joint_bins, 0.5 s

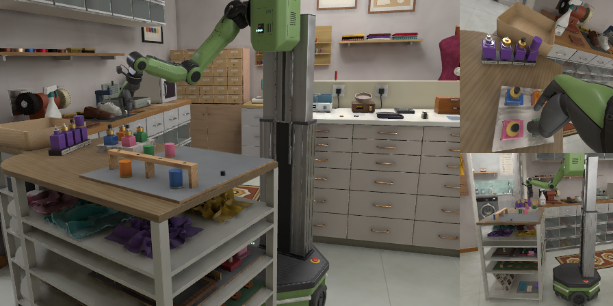R joints 28 27 76 -104 94, 533 -433 1042, 14 20 -97, -24 -94 -23, 12, tips 15 27 125, 15 66 125, 6 43 74, -10 40 66. Torso joints 910. Base. Camera 1655 837 1260, -81 -54 -24, -55 83 -2

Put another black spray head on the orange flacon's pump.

117 138 114 110 186 33 128 128 128 128 128 128 128 128 128 128 128 128 128 128 128 128
